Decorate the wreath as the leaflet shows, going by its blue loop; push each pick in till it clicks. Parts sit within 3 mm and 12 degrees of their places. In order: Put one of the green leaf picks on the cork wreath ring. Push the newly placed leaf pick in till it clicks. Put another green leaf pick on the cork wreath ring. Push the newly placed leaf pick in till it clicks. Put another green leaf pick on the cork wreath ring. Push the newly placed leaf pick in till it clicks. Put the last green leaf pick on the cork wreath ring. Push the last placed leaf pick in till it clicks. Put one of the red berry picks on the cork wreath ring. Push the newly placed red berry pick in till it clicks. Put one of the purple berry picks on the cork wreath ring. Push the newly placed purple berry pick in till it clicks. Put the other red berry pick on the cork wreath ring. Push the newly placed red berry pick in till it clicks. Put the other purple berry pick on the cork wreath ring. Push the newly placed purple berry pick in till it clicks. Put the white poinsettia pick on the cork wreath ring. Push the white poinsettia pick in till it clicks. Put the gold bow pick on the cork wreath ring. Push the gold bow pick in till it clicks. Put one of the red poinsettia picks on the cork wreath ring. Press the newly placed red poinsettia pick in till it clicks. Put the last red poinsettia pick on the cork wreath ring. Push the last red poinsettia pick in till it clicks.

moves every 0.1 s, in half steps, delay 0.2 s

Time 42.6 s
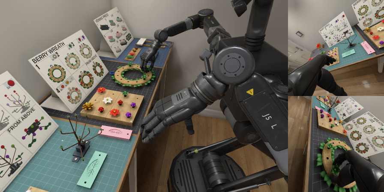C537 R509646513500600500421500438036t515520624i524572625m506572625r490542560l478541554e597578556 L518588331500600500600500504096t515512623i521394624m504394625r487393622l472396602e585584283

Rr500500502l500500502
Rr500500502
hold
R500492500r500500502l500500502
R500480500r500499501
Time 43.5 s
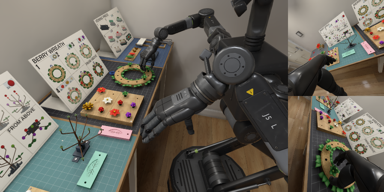C537 R509641512500600500421500438042t515518624i523575625m506575625r490540566l479540559e597577556 L518588331500600500600500504096t515512623i521394624m504394625r487393622l472396602e585584283

R479500481
R486504487
R493510494
R499516498
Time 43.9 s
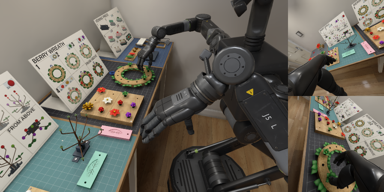C537 R505640508500600500421500438042t515518624i523575625m506576625r490540566l479539560e593586556 L518588331500600500600500504096t515512623i521394624m504394625r487393622l472396602e585584283

R501524497
R502534499
R500538500t501501500
R501538502
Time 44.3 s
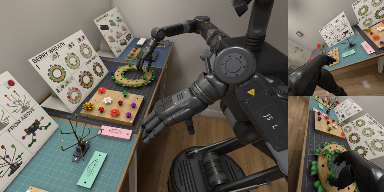C537 R504642508499600501421500439043t514517624i523575625m506576625r490540566l479539560e592588556 L518588331500600500600500504096t515512623i521394624m504394625r487393622l472396602e585584283

Rt502502501
Rt503502501
Rt503502502
R500524500
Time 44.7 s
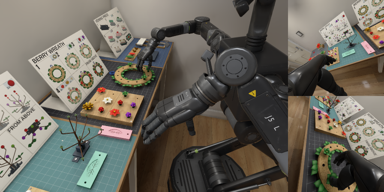C537 R504642508500600502421501439042t514518623i523575625m506576625r490540566l479539560e592589556 L518588331500600500600500504096t515512623i521394624m504394625r487393622l472396602e585584283

R499504498
R495478487
R486450467496496502500t503500501
R475444441497492503500t500499500
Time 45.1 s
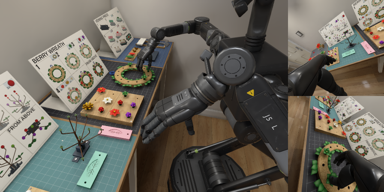C537 R504641507501600501421501438041t516519625i523575625m506576625r490540566l479539560e591589556 L518588331500600500600500504096t515512623i521394624m504394625r487393622l472396602e585584283

R465464417499490503500e411598470
R459482404500488500500
R456492401500488500500t499500499
R456498401500488500500
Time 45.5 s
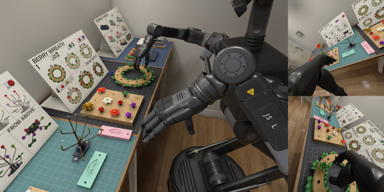C537 R497633491500600500426500433042t516518625i523575625m506576625r490540566l479539560e575608550 L518588331500600500600500504096t515512623i521394624m504394625r487393622l472396602e585584283

R459498402500488500500
R460498400501486502500
R460498400501486502500
R460502406498488501500
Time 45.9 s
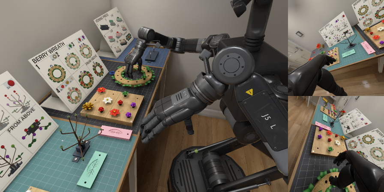C537 R488632470500600500433500426042t515519624i523575625m506576625r490540566l479539560e553617536 L518588331500600500600500504096t515512623i521394624m504394625r487393622l472396602e585584283

R463508413498490501500
R473520431501492502500
R482530453501494502500
R491536478498496501500
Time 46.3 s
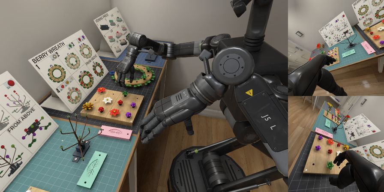C537 R479635451500600501439501421042t515519624i523575625m506576625r490540566l479539560e540620521 L518588331500600500600500504096t515512623i521394624m504394625r487393622l472396602e585584283

R498534494
R503532501
R503530503
R501522502
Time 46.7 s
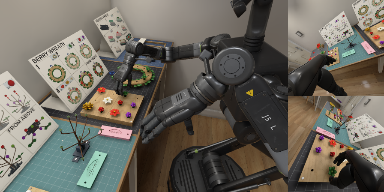C537 R478642448500600500440500420042t515519624i523575625m506576625r490540566l479539560e541624519 L518588331500600500600500504096t515512623i521394624m504394625r487393622l472396602e585584283

R501510502
hold
hold
hold
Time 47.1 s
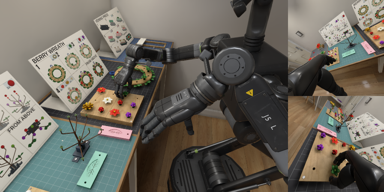C537 R478646448500600500440500420042t515519624i523575625m506576625r490540566l479539560e542625520 L518588331500600500600500504096t515512623i521394624m504394625r487393622l472396602e585584283

hold
hold
R503498503
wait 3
R501498502t500504500i500496500m500496500
hold
Rt500504500i500496500m500496500
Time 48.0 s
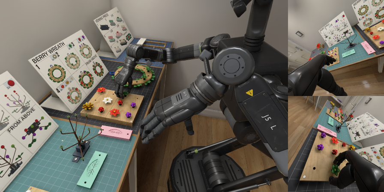C537 R478646448500600500440500420042t515519624i523575625m506575625r490540566l479539560e542625520 L518588331500600500600500504096t515512623i521394624m504394625r487393622l472396602e585584283

R501498502t500504500i500496500m500496500
Ri500496500m500496500
Rt500503500i500496500m500496500
Rt500504500i500496500m500496500
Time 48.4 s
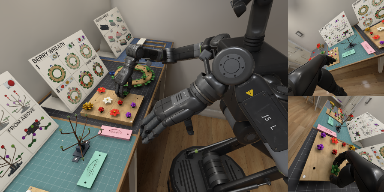C537 R478646448500600500440500420031t515524624i523570625m506570625r490540566l479539560e542625520 L518588331500600500600500504096t515512623i521394624m504394625r487393622l472396602e585584283

Ri500496500m500496500
Rt499504500i500496500m500496500
Rt499504500i500496500m500496500
Rt500504500i500496500m500496500
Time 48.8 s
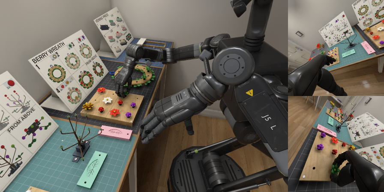C537 R478646448500600500440500420022t516527624i523565625m506565625r490540566l479539560e542625520 L518588331500600500600500504096t515512623i521394624m504394625r487393622l472396602e585584283

Rt500504500i500496500m500496500
Rt500504500i500496500m500496500
Rt500499500m500496500
Ri500501500m500496500
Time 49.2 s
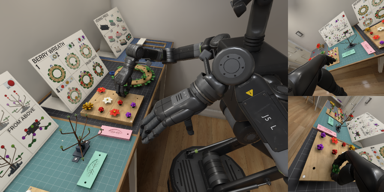C537 R478646448500600500440500420014t515531624i523560625m506560625r490540566l479539560e542625520 L518588331500600500600500504096t515512623i521394624m504394625r487393622l472396602e585584283

Rm500495500
Rt500502500i500499500m501500500
Rt500507499i500496499m500499499l500500499
Rr500500497l500500497
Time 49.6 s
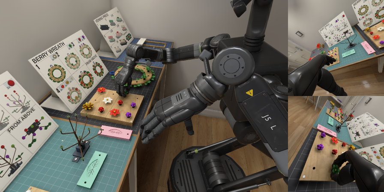C537 R478646448500600500440500420014t515530624i523561625m506556626r490540566l479539560e542625520 L518588331500600500600500504096t515512623i521394624m504394625r487393622l472396602e585584283

Rt501507498m500498499l501500497
R503488501t501506498i499497499m500497498r500500497
R503470501t501506498i499496499r500500497l501501497
R499452509500502500500
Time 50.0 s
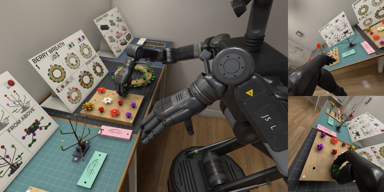C537 R478645448500600500440500420009t515533624i524559625m506557625r490540563l479539557e542625520 L518588331500600500600500504096t515512623i521394624m504394625r487393622l472396602e585584283

R497436523500504500500r500500497
R490438552500510500500m500497499r500501497l500500498
R482456581500516500500l500500498
R477476601500518500500t500505499r500501498
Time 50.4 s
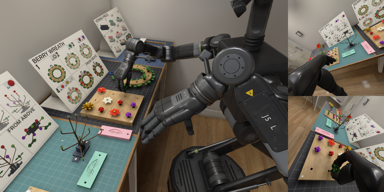C537 R477635451500600500439500421007t515534623i523557625m506556624r490540560l479540554e540619522 L518588331500600500600500504096t515512623i521394624m504394625r487393622l472396602e585584283

R476490608500518500500r500501498l500501498
R476502608500520500500
R477510601500520500500e533488538
R483518583500516500500r500502499l500501500
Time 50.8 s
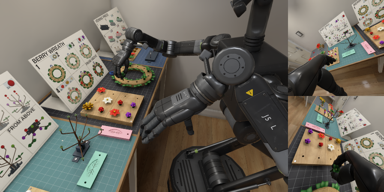C537 R472630473500600500428500430007t515534624i523557625m506556624r490541558l478540552e547616530 L518588331500600500600500504096t515512623i521394624m504394625r487393622l472396602e585584283

R488528555501510502500
R495526528
R498512512502502499500
hold
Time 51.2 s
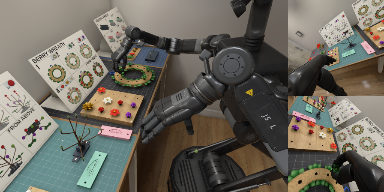C537 R468636488500600500421500438007t515534624i523557625m506556624r490543556l478542552e552616535 L518588331500600500600500504096t515512623i521394624m504394625r487393622l472396602e585585283

hold
hold
hold
hold
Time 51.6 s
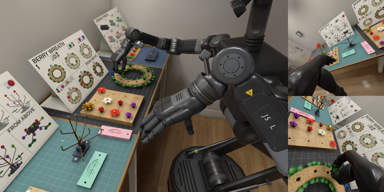C537 R468636489500600500421500439007t515534624i523557625m506556624r490543556l478542552e551616535 L518588331500600500600500504096t515512623i521394624m504394625r487393622l472396602e585585283

R502498499
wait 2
R500516500
R500532500
R501532502
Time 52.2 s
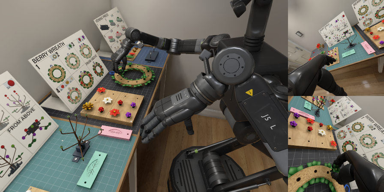C537 R468638489500600500421500439007t515534624i523557625m506556624r490543556l478542552e552616535 L518588331500600500600500504096t515512623i521394624m504394625r487393622l472396602e585584283

R501520502
R503518501
R503518501
R502512499
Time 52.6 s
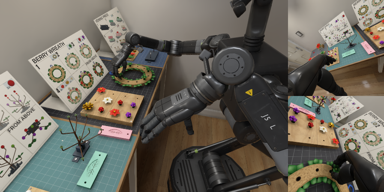C537 R468644489501600500421501439007t515534624i523557625m506556624r490543556l478542552e553619535 L518588331500600500600500504096t515512623i521394624m504394625r487393622l472396602e585585283

hold
hold
R501498502
Rt500504499m500499500
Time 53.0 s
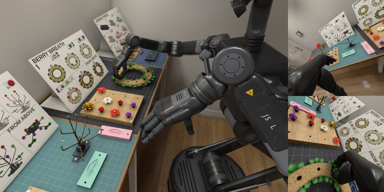C537 R468646489500600500421500439007t515534624i523557625m506555624r490543556l478542552e553619535 L518588331500600500600500504096t515512623i521394624m504394625r487393622l472396602e585585283

Rt500501500i500499500
Rt500499500i500501500m500501500
Rt500499500i500502500m500501500
Rt500498500i500502500m500502500
Rt500498500i500503500m500503500
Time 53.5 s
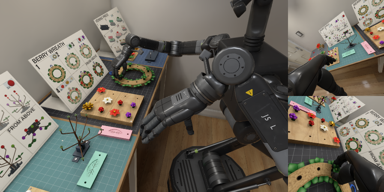C537 R468646489500600500421500439009t515533624i524558625m506556624r490543556l478542552e553619535 L518588331500600500600500504096t515512623i521394624m504394625r487393622l472396602e585585283

Rt500494500i500507500m500508500r500499501l500499501
Rt500489500i500512500m500514501r500498504l501498503
Rt500488500i500514500m500515501r500499504l500499503
Rm500511501r500497504l501499506
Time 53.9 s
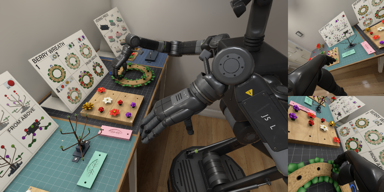C537 R468646489500600500421500439018t515529624i524563625m506561624r490542557l478541552e553619535 L518588331500600500600500504096t515512623i521394624m504394625r487393622l472396602e585585283

Rr500499505
hold
R502496499m500501500r500501503
R502484499l500500501
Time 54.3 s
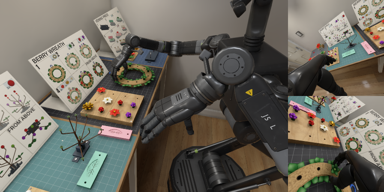C537 R468646489500600500421500439041t515519624i524575625m507574625r490540563l479539558e553619535 L518588331500600500600500504096t515512623i521394624m504394625r487393622l472396602e585585283

R502474499r500500502
R498470496
R492474491
R484484483
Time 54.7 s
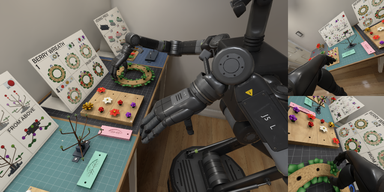C537 R468642489500600500421500439042t515518624i524575625m507575625r491540566l479540559e552618534 L518588331500600500600500504096t515512623i521394624m504394625r487393622l472396602e585585283

R480494478
R483500481
R492504491
R498512496
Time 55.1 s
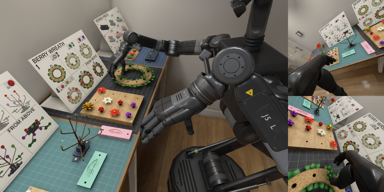C537 R464640485501600500421501438042t515518624i524575625m507575625r491540566l479540559e547618531 L518588331500600500600500504096t515512623i521394624m504394625r487393622l472396602e585585283

R502520499
R503526501
R501536502
R501538502t501501501
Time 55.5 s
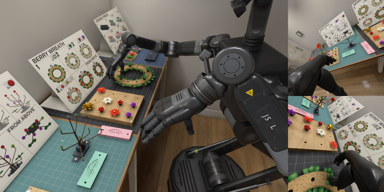C537 R463642484500600500421500439042t514518624i524575625m507575625r491540566l479540559e548619530 L518588331500600500600500504096t515512623i521394624m504394625r487393622l472396602e585584283

hold
hold
hold
R501516502t502499501i500498500m500497500
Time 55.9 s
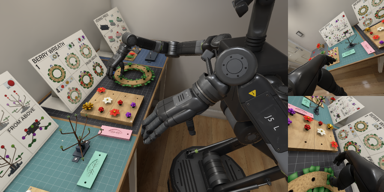C537 R463642484500600501421501439043t514517624i524575625m507575625r491540566l479540559e547619530 L519588331500600500600500504096t515512623i521394624m504394625r487393622l472396602e585584283

R499492498496498502500t501501501i500500501m500499500
R496464480496492502500t501504500i500498500m500497499r500500498l500500499
R494440455497486503500t501508499i500497500m500497499r500500497l500500497
R492448425499478503500t501509498i500495499m500495499
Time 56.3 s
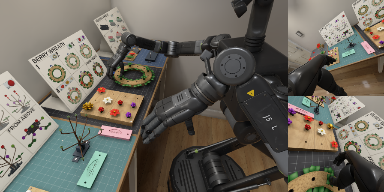C537 R463641484501600501422501438041t515518624i524574625m507573625r491540566l479540559e545618529 L518588331500600500600500504096t515512623i521394624m504394625r487393622l472396602e585585283

R490472404498470501500t500500501i500499500m500499501r499500501l500499501
R487490397500468500500t500500501i500499500
R484496396501468502500t499497501i500501501r500500502l500500502
R484498396499468503500t500499500
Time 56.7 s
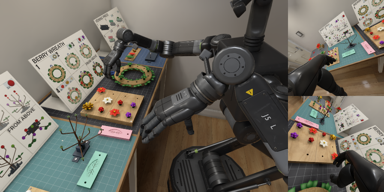C537 R460632466500600500435500424031t515524624i524571625m507570625r490540565l478539558e535615517 L518588331500600500600500504096t515512623i521394624m504394625r487393622l472396602e585585283

R485498398498468501500
R487498397500468500500
R486498395500468500500
R487500401500470500500
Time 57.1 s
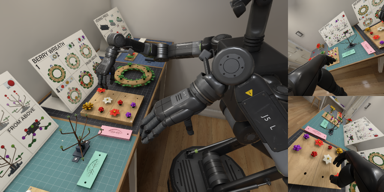C537 R456632443500600500455500411034t515522624i524572626m507571625r490540566l478539559e525612500 L518588331500600500600500504096t515512623i521394624m504394625r487393622l472396602e585584283

R487506408499470503500
R490518424499476503500
R493530442498482501500
R496532471500490500500
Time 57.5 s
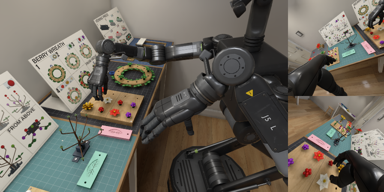C537 R453634422500600500476500403034t515522624i524572626m507571625r490540566l478539559e520607481 L518588331500600500600500504096t515512623i521394624m504394625r487393622l472396602e585584283

R499532492
R501532502
R502528504e504510505
R502514504e502502504
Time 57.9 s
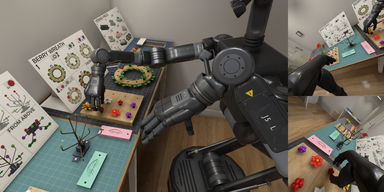C537 R452641416500600500482500402034t515522624i524572626m507571625r490540566l478539559e520608476 L518588331500600500600500504096t515512623i521394624m504394625r487393622l472396602e585584283

hold
R503498501
hold
Rt500503500i500496500m500497500
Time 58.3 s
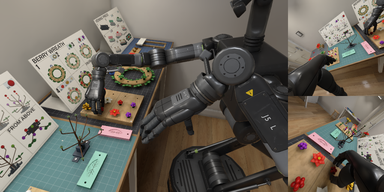C537 R452644416500600500482500402034t515522624i524572626m507571625r490540566l478539559e520609476 L518588331500600500600500504096t515512623i521394624m504394625r487393622l472396602e585584283

R503498503t500505500i500493500m500495500
Rt500505500m500495500
Rt500504500i500493500m500495500
Rt500504500i500493500m500495500
Rt500504500i500493500m500495500
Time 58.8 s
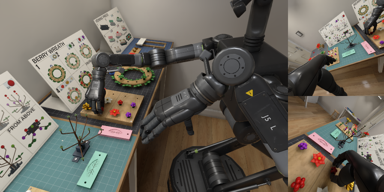C537 R452644416500600500482500402024t515527624i524565626m506566625r490540566l478539559e520609476 L518588331500600500600500504096t515512623i521394624m504394625r487393622l472396602e585584283

Rt500499500m500494500
Rt500503499i500497499m500499499
Rt501508498i499496498m500498498r500501499l501500499
Rt501513497i499496498m500498498r500500497l501500497
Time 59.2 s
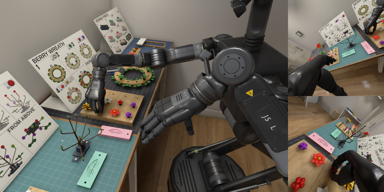C537 R452644416500600500482500402018t515527625i524559626m507561626r490540566l478539559e520609476 L518588331500600500600500504096t515512623i521394624m504394625r487393622l472396602e585584283

R503496503
R503480503i499494498m499495498r500500497
R503460503r500500497l501500498
R505444507498498501500l501501498
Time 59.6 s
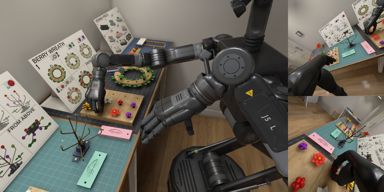C537 R453644416500600500482500402016t515530624i524560626m507562625r491540563l479539557e520609477 L518588331500600500600500504096t515512623i521394624m504394625r487393622l472396602e585584283

R512436519498496501500m500496499r500500497l500501498
R529442548500490500500m500497499r500500497l500500498
R545454576500484500500
R558474595500480500500t501511497i498493498r499501498l500500498
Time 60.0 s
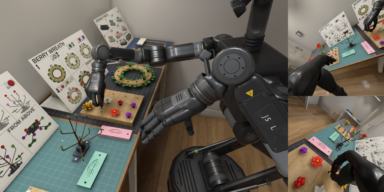C537 R454632419500600500485500401015t515530624i524560626m506561625r491540560l479540554e520605482 L518588331500600500600500504096t515512623i521394624m504394625r487393622l472396602e585584283

R562488600500478500500t502512497
R562498600501476497500r499501498l500501499e531520583
R561500598501476497500r500501499l500501499
R562500600499476498500
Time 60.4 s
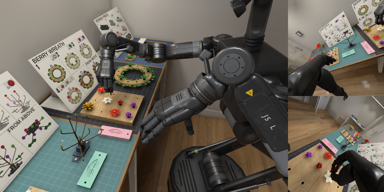C537 R466627439499600500499500400015t515530624i524560626m506561625r490541558l479540552e525610500 L518588331500600500600500504096t515512623i521394624m504394625r487393622l472396602e585584283

R561500598499476498500
R561502602499476498500t501511497i499492497r500501499l500501499e544500577
R560502601501478497500e549490579
R560508596501478497500e552484578
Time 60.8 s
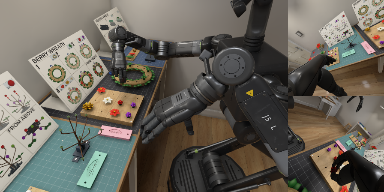C537 R479627460499600500517500401015t515530624i524560626m506561625r490541557l478541551e534612517 L518588331500600500600500504096t515512623i521394624m504394625r487393622l472396602e585584283

R554516588499480498500e555486568
R541528565499486498500e544498547
R526534541500490500500
R511524517
